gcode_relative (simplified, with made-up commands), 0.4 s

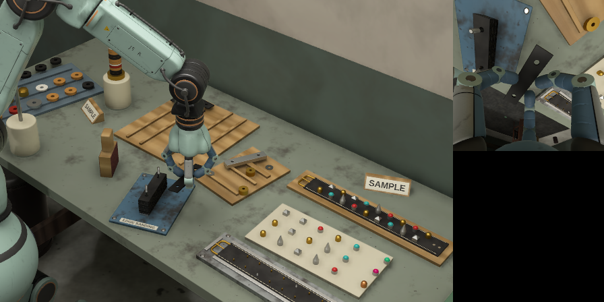R 250 -365 103, 0 0 -100, 13 -99 0, 25, tips 0 -25 133, 14 11 130, -15 11 131. Base. Camera -756 -1235 1133, 65 49 -58, 62 -78 2

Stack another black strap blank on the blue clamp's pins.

G91 G1 X-17.0 Y66.7 Z-2.9 A-0.2 B-0.1 C10.7 S10.6
